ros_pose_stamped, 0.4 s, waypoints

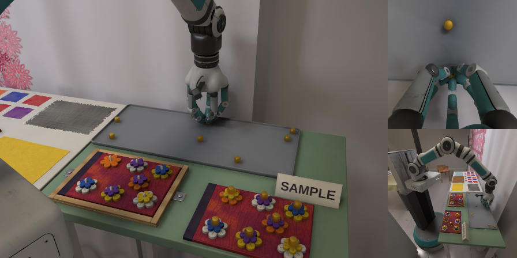R 692 145 23, 1 3 -100, 47 88 3, 12, tips 0 -12 146, 14 -5 146, 9 12 146, -9 12 147, -14 -5 146. Base. Camera 65 -366 491, 63 56 -53, 65 -76 -3
pose: {position: {x: 0.6918, y: 0.1455, z: 0.0232}, orientation: {x: 0.242, y: 0.970, z: 0.015, w: 0.004}}
gripper: {position: 0.0124}
thumb: {thumb_x: 0.0000, thumb_y: -0.0124, thumb_z: 0.1457}
index: {index_x: 0.0141, index_y: -0.0045, index_z: 0.1463}
middle: {middle_x: 0.0089, middle_y: 0.0122, middle_z: 0.1462}
ring: {ring_x: -0.0089, ring_y: 0.0121, ring_z: 0.1466}
little: {little_x: -0.0144, little_y: -0.0046, little_z: 0.1460}
base: {forward: 0.0000, left: 0.0000, turn_left: 0.000}

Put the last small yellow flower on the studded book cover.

pose: {position: {x: 0.6910, y: 0.1459, z: 0.0294}, orientation: {x: 0.242, y: 0.970, z: 0.014, w: 0.004}}
gripper: {position: 0.0000}
thumb: {thumb_x: 0.0000, thumb_y: -0.0093, thumb_z: 0.1442}
index: {index_x: 0.0077, index_y: -0.0026, index_z: 0.1431}
middle: {middle_x: 0.0051, middle_y: 0.0067, middle_z: 0.1429}
ring: {ring_x: -0.0043, ring_y: 0.0068, ring_z: 0.1429}
little: {little_x: -0.0086, little_y: -0.0025, little_z: 0.1429}
base: {forward: -0.0001, left: 0.0000, turn_left: 0.000}
